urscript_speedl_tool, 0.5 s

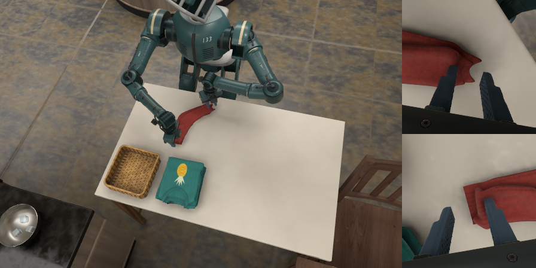R -245 1373 683, 0 100 -1, 22 0 98, 40. L -56 1376 889, 0 100 -1, 93 0 36, 30. Base. Camera 1407, -7 88 46, 100 8 0

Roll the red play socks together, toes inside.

speedl(in_tool([-0.002, 0.030, -0.096, 0.02, 0.00, 0.09]), a=5) # right
rq_move(163) # right
speedl(in_tool([-0.029, 0.052, -0.104, 0.00, 0.00, 0.00]), a=5) # left
rq_move(185) # left
set_base([0.000, 0.000, 0.000])
